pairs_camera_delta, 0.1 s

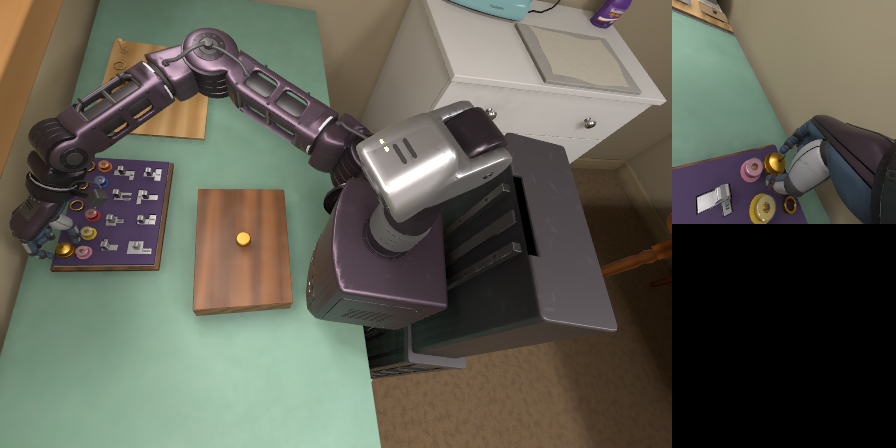R -490 40 601, -14 54 83, -68 56 -48, 20, tips 13 17 105, 13 62 106, 6 37 58, -8 35 51, -18 34 46. Base. Camera 1490, 23 -44 -87

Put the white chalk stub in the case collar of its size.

position x=+6 y=-10 z=-16 grip=-1 thumb thumb_x=+0 thumb_y=+1 thumb_z=+0 index index_x=+0 index_y=-1 index_z=+0 middle middle_x=+0 middle_y=-1 middle_z=+3 ring ring_x=+0 ring_y=+0 ring_z=+2 little little_x=+1 little_y=-1 little_z=+1 | base forward=+0 left=+0 turn_left=+0.0
